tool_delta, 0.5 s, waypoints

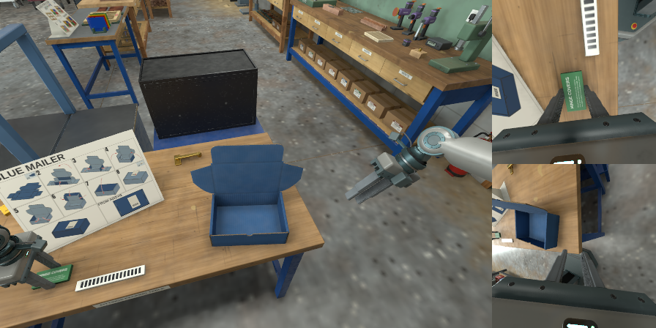R 343 586 421, -50 87 -2, 86 50 3, 35. L -607 753 241, 0 100 0, 26 0 -96, 49. Base. Head 0 46. Camera 767, 0 72 69, 100 0 0

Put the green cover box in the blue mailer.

R501499500 L500499468500500499490 B500500500 E498500
